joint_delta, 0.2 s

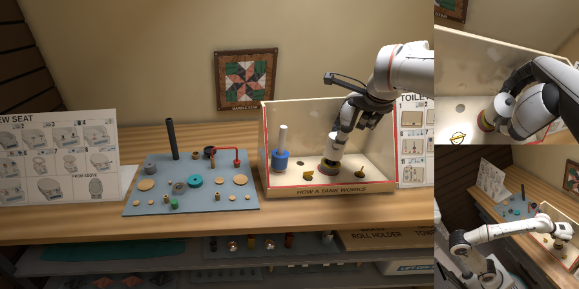R joints 21 -13 114 -10 47 -2, 554 -152 162, 9 13 -99, 86 -50 2, 46, tips 21 32 177, 34 100 178, 9 100 178, -14 61 79, -31 59 72. Torso joints 357. Base. Camera -14 215 531, 84 1 -54, -2 -100 -5

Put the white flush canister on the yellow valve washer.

R500503517507477506485t500515497i499493499m500491497r500500500l501500500 B500500500
